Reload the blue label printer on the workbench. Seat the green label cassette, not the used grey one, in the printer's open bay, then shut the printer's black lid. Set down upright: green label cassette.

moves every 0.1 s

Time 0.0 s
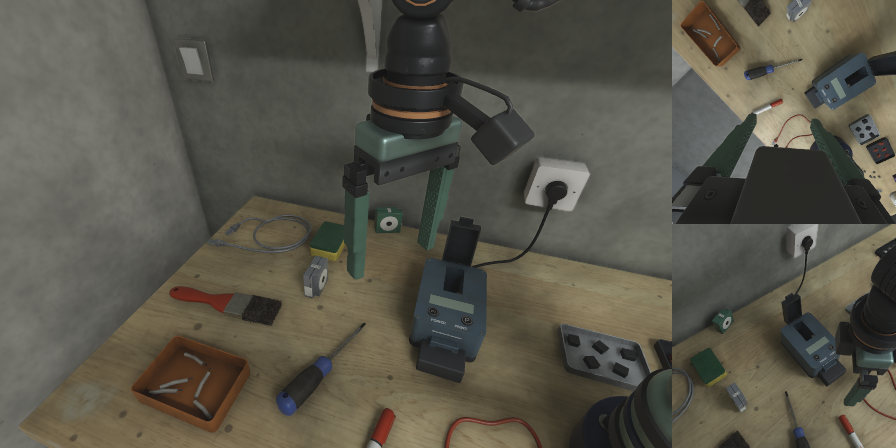C537 R516563318500600500586500551080

R500500500500500500483
R501502504500498500500
R501505511500496501500
R503510523501492502500
R505516535502487503500
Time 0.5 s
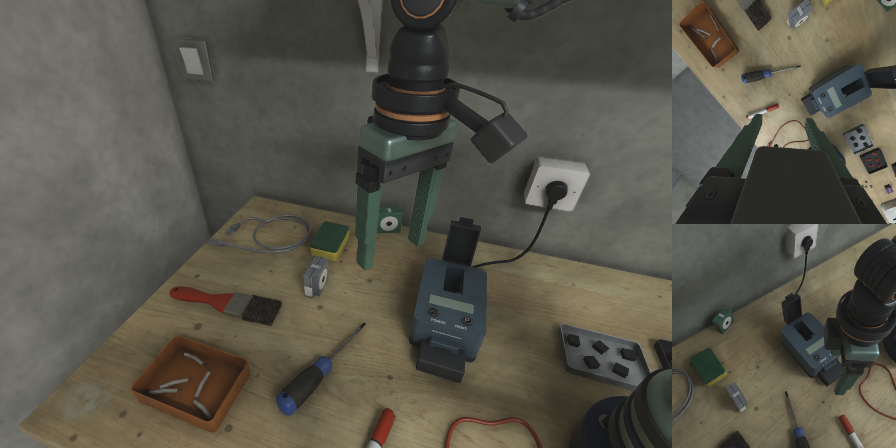C537 R517566325498600501581501558063

R506519543503484503500
R506521547503483503500
R507521550504483503500
R507521550505482503500
R507521550505482502500
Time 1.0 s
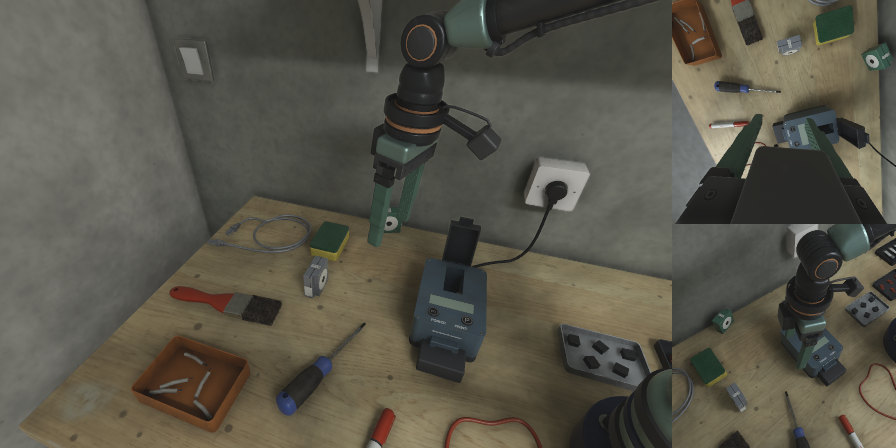C537 R520577350492599506559500581063

R507521551506482501500
R508521551506482501500
R508522551506482501500
R508522551507483500500
R508521551507483500500
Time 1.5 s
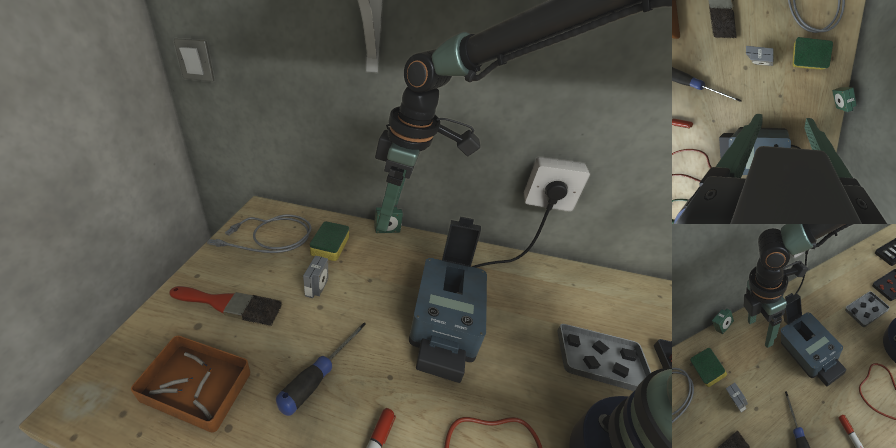C537 R523588376488598513531491595063

R508521551507482499500
R507521552508482499500
R507521550508483499500
R507521548507484498500
R506521542506487498500
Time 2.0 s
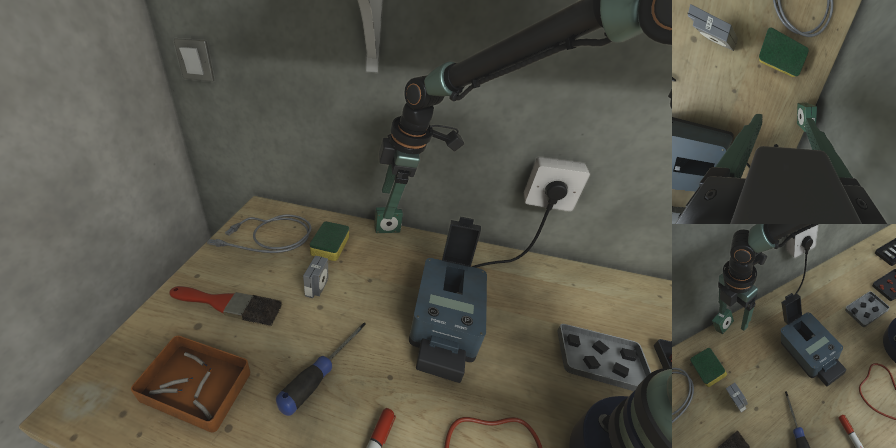C537 R526600401486597521501479598063

R504521534505491499500
R502520525503495499500
R502518518502497499500
R501514512
R500509507
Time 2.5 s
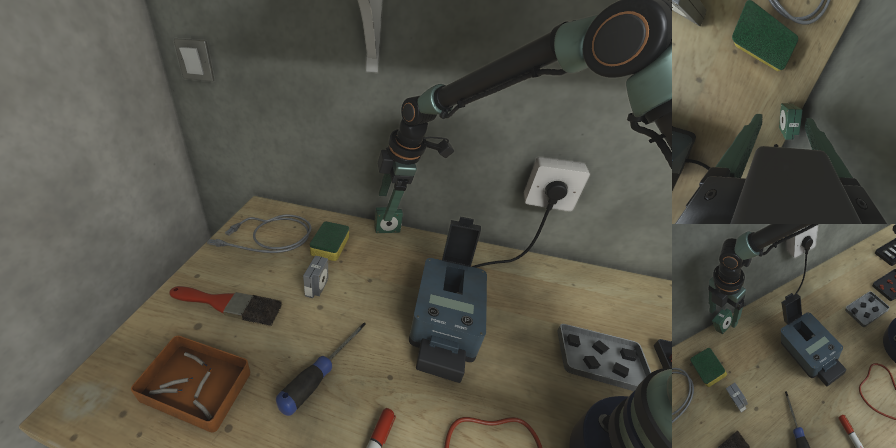C537 R527609412486596524493475597063

R500505503
R500503502
hold
hold
R500501500
R500505502
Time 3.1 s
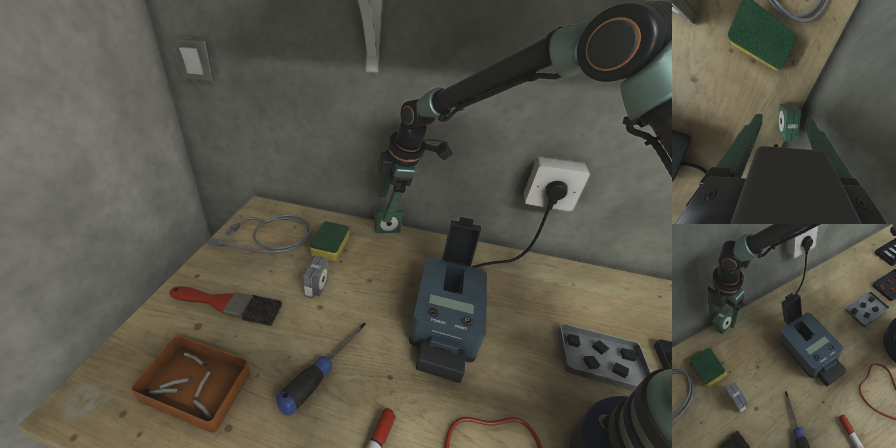C537 R527610413486596524493475597063

R500510504
R500513506500499500500
R499516507
R499515506
R499513504
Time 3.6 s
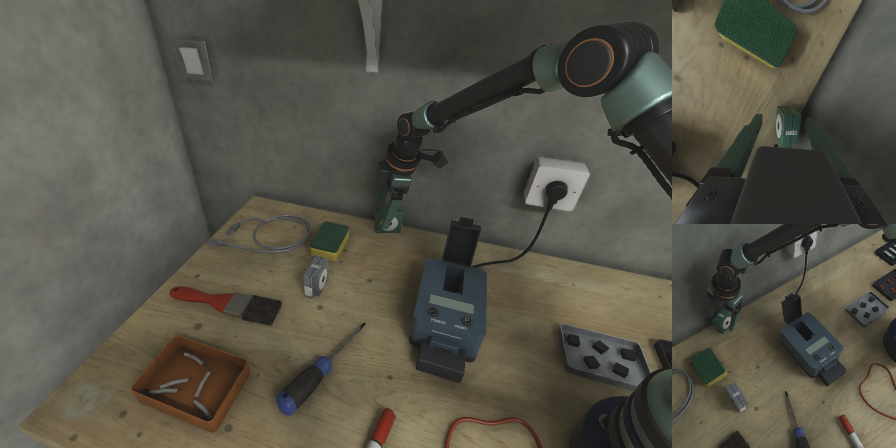C537 R526617415486596524492475597063

R499510503
R499508502
R499505501
hold
hold
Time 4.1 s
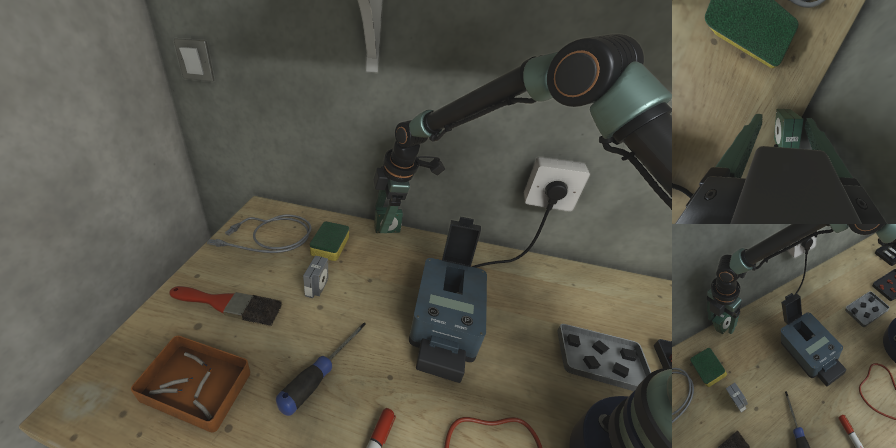C537 R526620416486596524492475597063

R500500500500500500460
R500500500500500500460
R500500500500500500460
hold
R500500500500500500466
hold
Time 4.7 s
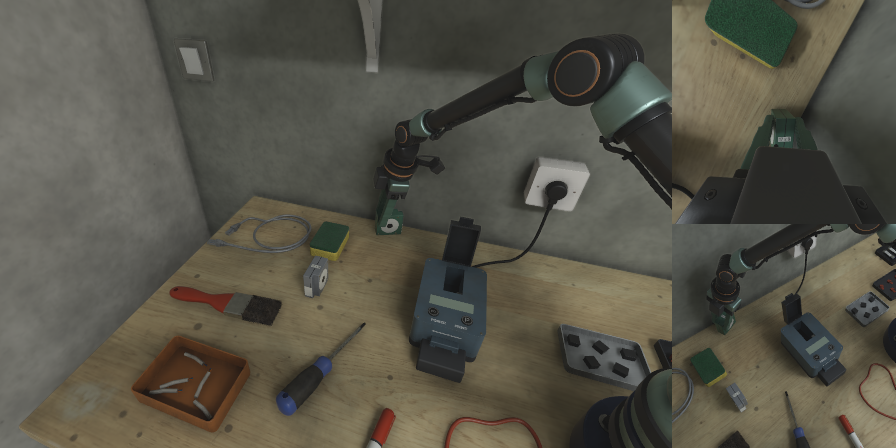C537 R526620416486596524492475596031

hold
hold
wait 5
R500496497
R499492492
R498491483499499500500
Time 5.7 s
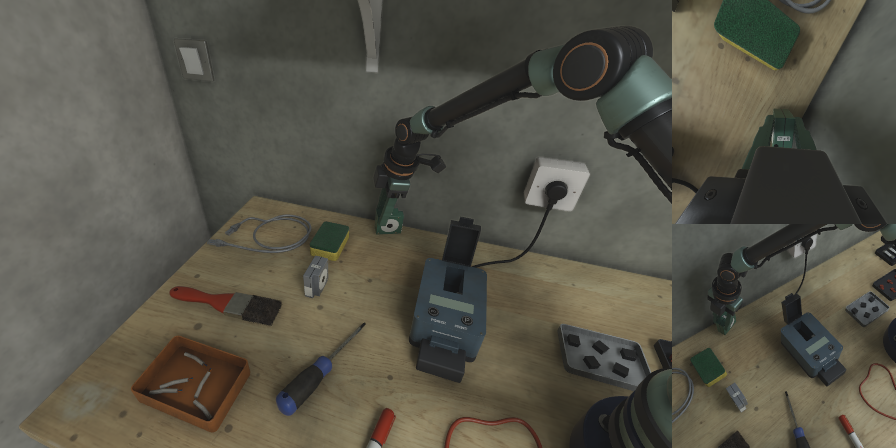C537 R525618414486596524492475597029

R496494474498498499500
R495497469497498499500
R495500468497499499500
R496502474
R497503481498499500500
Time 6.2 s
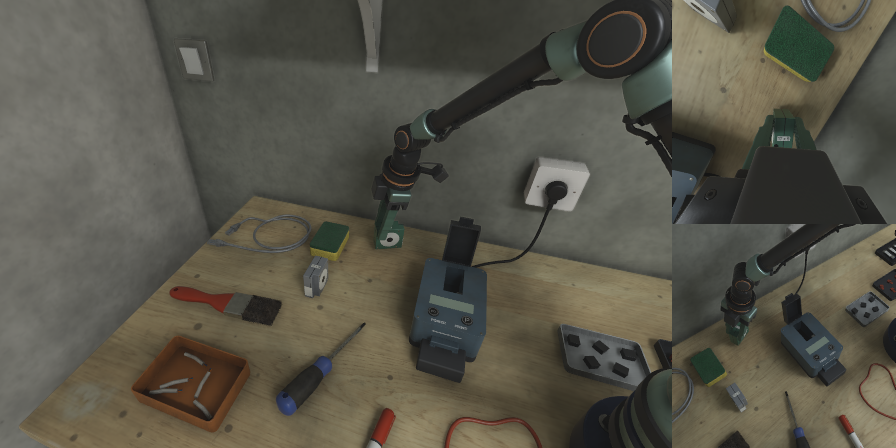C537 R523617399486597520490479597029

R498502488
R499502493
R499501497
hold
R500500499
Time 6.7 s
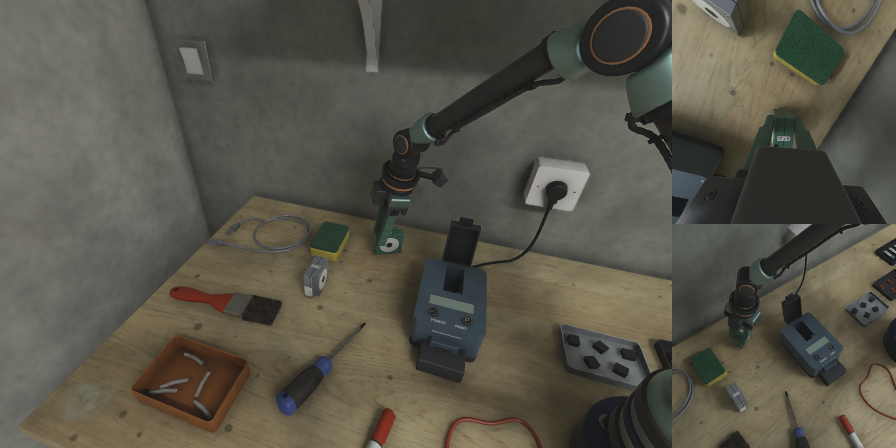C537 R523618397487597519489480597029

hold
R500500500
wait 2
R500501501498503500500
R500501502497507500500
R500502503496511500500
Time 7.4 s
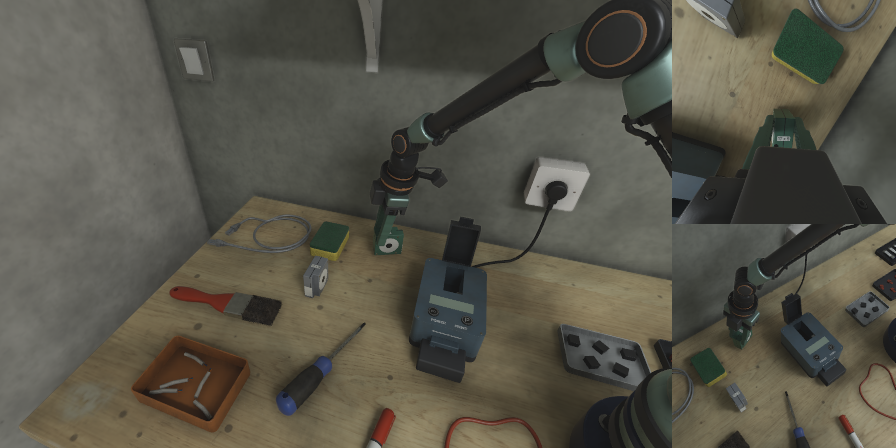C537 R523618397488598517494482598029

R500503504496512500500
R500503503497508500500
R500504501498504500517
hold
hold
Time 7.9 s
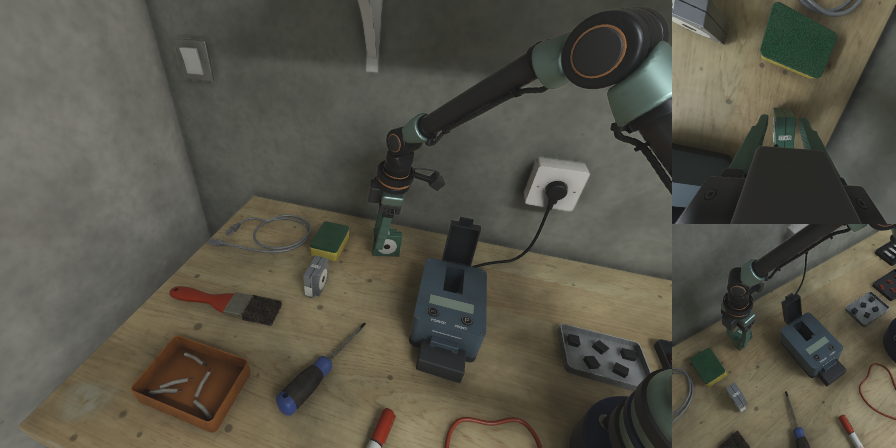C537 R523620398490599514506487599046

hold
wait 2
R503499500498500498500
R506498500495500497500
R509497500493500495500
R510496500491500494500
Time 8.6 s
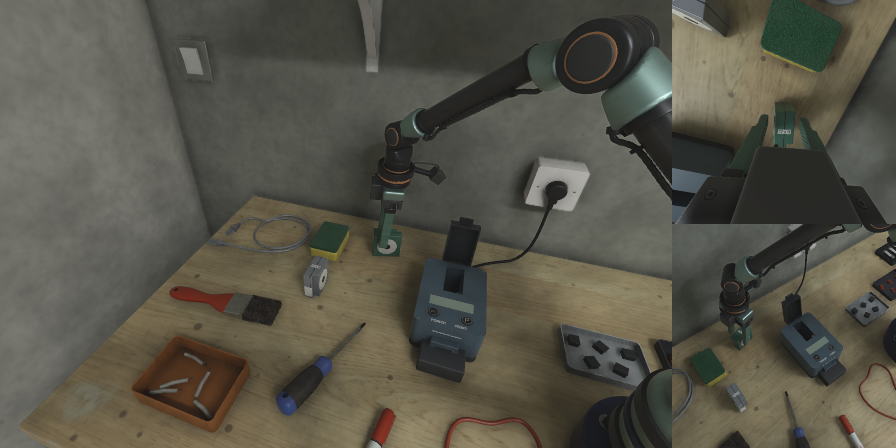C537 R526619398495600507505494600046

R509496499492500495500
R506497499495500497500
hold
hold
hold
R500500500500500500460
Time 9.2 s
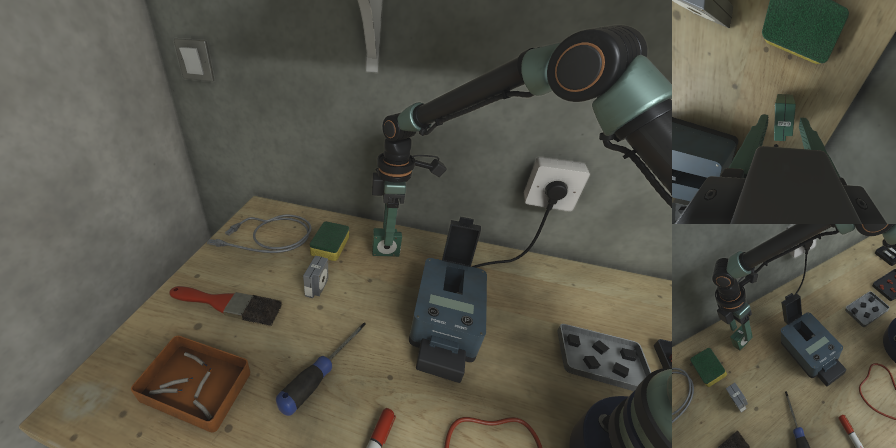C537 R528618398500600500505500600046

R500500500500500500460
R500500500500500500460
R500500500500500500472
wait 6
R500492500
R500481500
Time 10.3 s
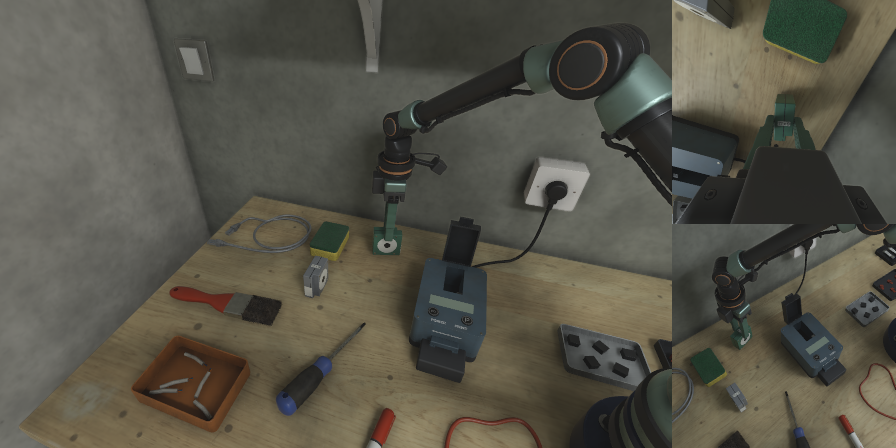C537 R528616398500600500505500600027

R500465499500502500500
R501454496500506500500
R502454490500516500500
R504462483499527500500
R505475477499535500500
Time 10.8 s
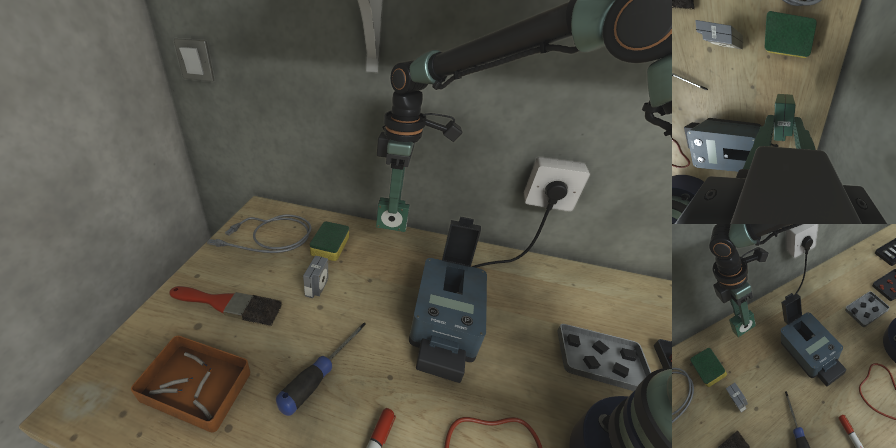C537 R529595392500600501534500594027

R506487474499540500500
R506496473500543500500
R506499472500544500500
R506500472499544500500
R506500473499543500500
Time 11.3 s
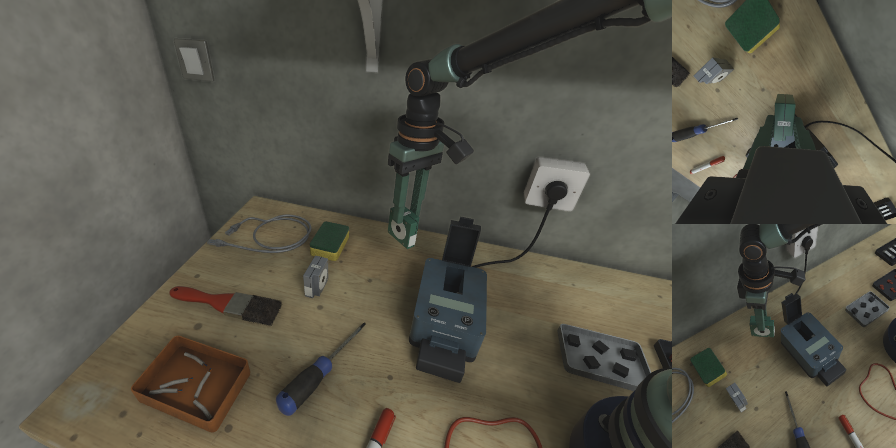C537 R532593378500600501590500543027

R506500472499543500500
R507500472500543500500
R512500473500541500500
R519500474499536500500
R529500477499525500500
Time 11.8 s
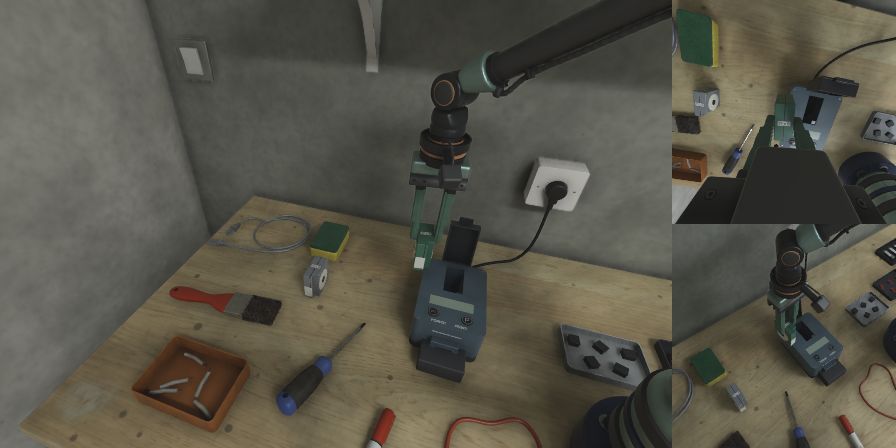C537 R540593364499600501597501474027

R537500482499514500500
R533503488
R524507492
R513509496500500500500
R506508499
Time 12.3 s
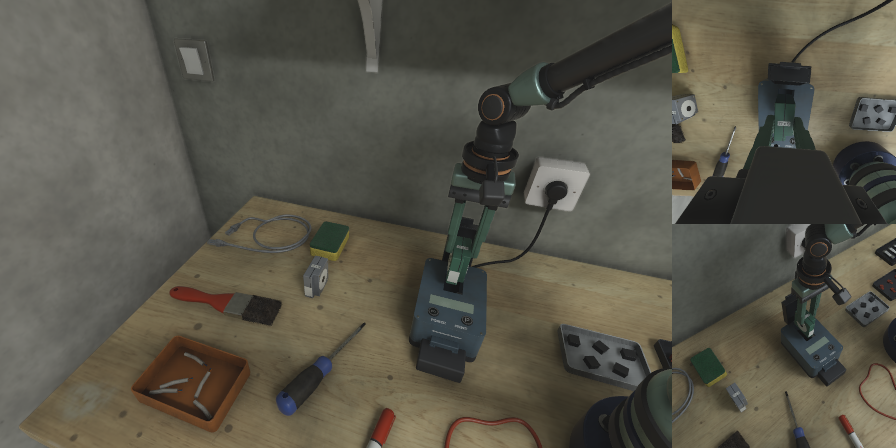C537 R553596359499600501594501466027

R502505500
hold
hold
hold
R500503502
R500507503
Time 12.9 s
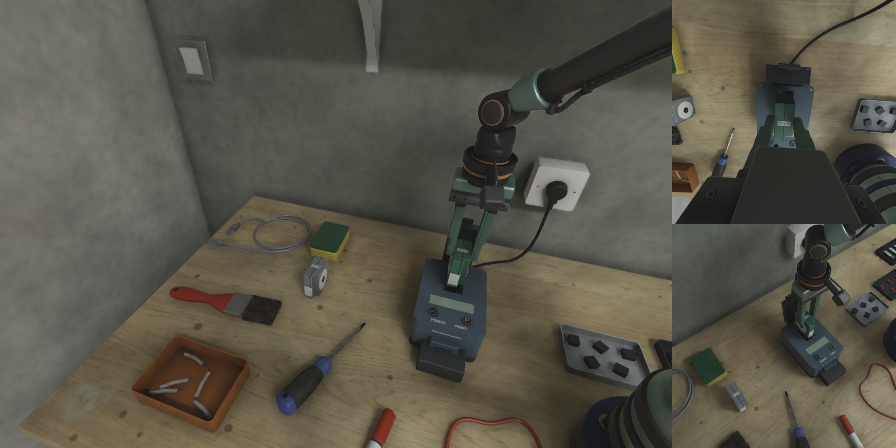C537 R553598360500600501594501467027

R501508502
R500508500
R500509500
R500512500
R500516500
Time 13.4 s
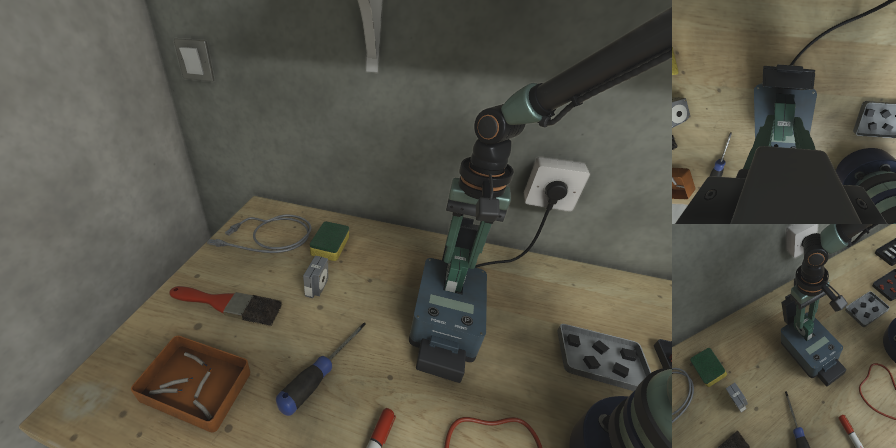C537 R553603360500600501594501467027

R500521500
R500524500
R500524500
R500519499
R500514499
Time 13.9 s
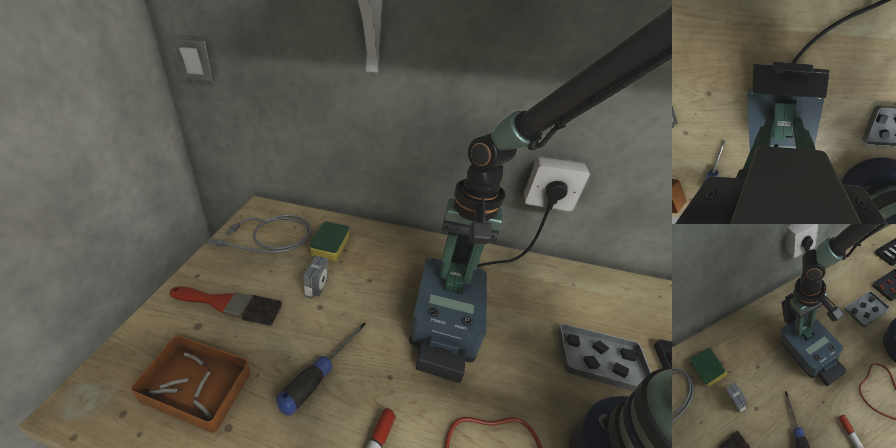C537 R553612360499600501594501467027

R500509500
hold
hold
R500505500
R500502500500500500517
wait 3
R500498500
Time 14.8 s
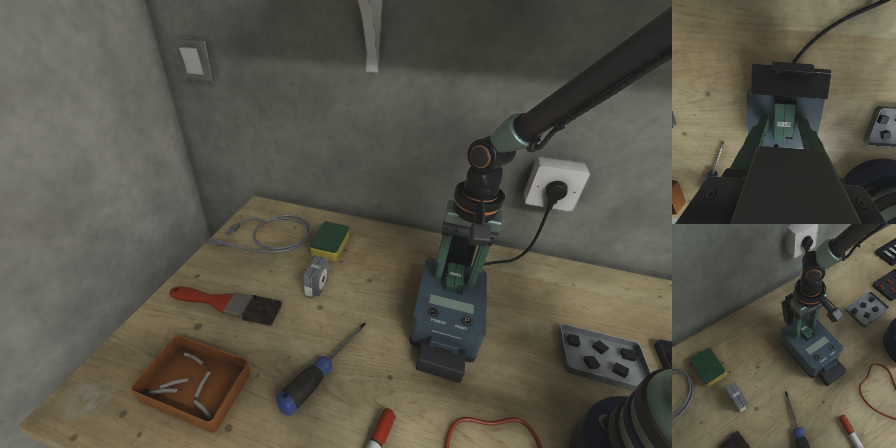C537 R553613360500600501594501467044

R500491500
R500483500
R500469502
R501457504
R503452508
